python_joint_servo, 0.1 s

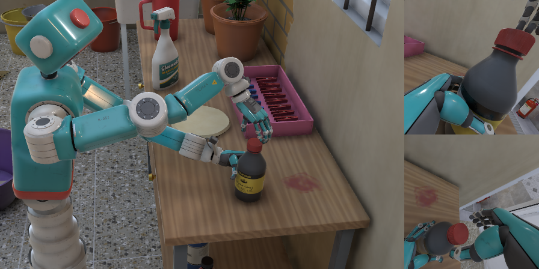R joints 103 1 -53 30 25 -96 60, 517 -118 983, 0 0 -100, 73 -68 0, 52, tips 10 0 82, 14 62 83, 3 62 83, -8 62 80, -18 62 71. L joints 58 -7 -52 53 -18 -23 135, 518 -118 866, 43 -87 -24, -90 -44 0, 63, tips 10 23 72, 13 -67 83, 3 -62 83, -8 -61 80, -18 -60 71. Torso joints 272. Camera 221 -1114 1673, 14 82 -56, 99 -15 3
right.servo_j([1.793, 0.009, -0.926, 0.530, 0.437, -1.669, 1.041])
right.gripper.move(0.052)
right.move_thumb(0.010, 0.000, 0.082)
right.move_index(0.014, 0.062, 0.083)
right.move_middle(0.003, 0.062, 0.083)
right.move_ring(-0.008, 0.062, 0.080)
right.move_little(-0.018, 0.062, 0.071)
left.servo_j([1.019, -0.119, -0.912, 0.924, -0.311, -0.397, 2.361])
left.gripper.move(0.063)
left.move_thumb(0.010, 0.023, 0.072)
left.move_index(0.013, -0.067, 0.083)
left.move_middle(0.003, -0.062, 0.083)
left.move_ring(-0.008, -0.061, 0.080)
left.move_little(-0.018, -0.060, 0.071)
torso.move(0.272)

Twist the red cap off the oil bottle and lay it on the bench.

right.servo_j([1.793, 0.009, -0.926, 0.528, 0.437, -1.668, 1.041])
right.move_index(0.014, 0.061, 0.083)
right.move_ring(-0.008, 0.063, 0.080)
right.move_little(-0.019, 0.064, 0.070)
left.servo_j([1.002, -0.124, -0.895, 0.927, -0.366, -0.385, 2.370])
left.gripper.move(0.061)
left.move_thumb(0.010, 0.017, 0.076)
left.move_index(0.013, -0.065, 0.084)
left.move_middle(0.003, -0.060, 0.083)
left.move_ring(-0.008, -0.060, 0.080)
left.move_little(-0.018, -0.062, 0.071)
